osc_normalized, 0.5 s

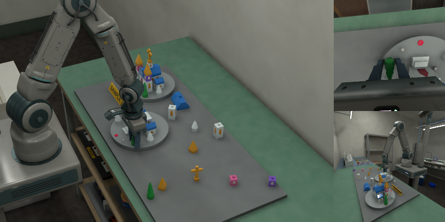R 403 -25 868, 0 0 -100, -2 100 0, 33. Base. Camera -89 -1307 2052, 35 71 -61, 90 -44 0

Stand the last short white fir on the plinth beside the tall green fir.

[0.036, -0.004, 0.210, 0.000, 0.000, 0.000, 0.41, 0.000, 0.000, 0.000]
